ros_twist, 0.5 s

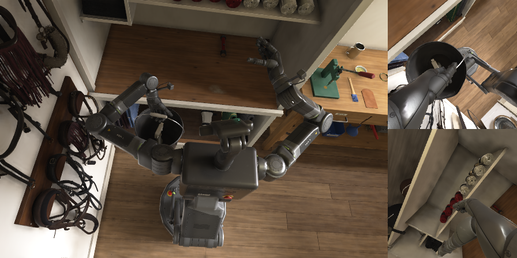R 388 -93 1523, 40 91 13, 91 -41 -1, 96, tips 15 -12 123, 21 106 124, 4 106 125, -13 107 122, -28 104 102. L 270 271 1075, -89 -10 -45, -46 24 85, 0, tips 64 -96 80, 23 -80 105, 5 -84 111, -13 -79 106, -32 -69 91. Camera -305 176 2212, 44 -7 -90, 5 -99 10

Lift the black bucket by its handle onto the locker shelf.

right_twist: {linear: {x: 0.000, y: 0.000, z: 0.000}, angular: {x: 0.00, y: 0.00, z: 0.00}}
right_gripper: {position: 0.096}
right_thumb: {thumb_x: 0.000, thumb_y: 0.000, thumb_z: 0.000}
right_index: {index_x: 0.000, index_y: 0.000, index_z: 0.000}
right_middle: {middle_x: 0.000, middle_y: 0.000, middle_z: 0.000}
right_ring: {ring_x: 0.000, ring_y: 0.000, ring_z: 0.000}
right_little: {little_x: 0.000, little_y: 0.000, little_z: 0.000}
left_twist: {linear: {x: 0.045, y: -0.120, z: 0.199}, angular: {x: -0.02, y: 0.12, z: 0.70}}
left_gripper: {position: 0.000}
left_thumb: {thumb_x: 0.000, thumb_y: 0.000, thumb_z: 0.000}
left_index: {index_x: 0.000, index_y: 0.000, index_z: 0.000}
left_middle: {middle_x: 0.000, middle_y: 0.000, middle_z: 0.000}
left_ring: {ring_x: 0.000, ring_y: 0.000, ring_z: 0.000}
left_little: {little_x: 0.000, little_y: 0.000, little_z: 0.000}
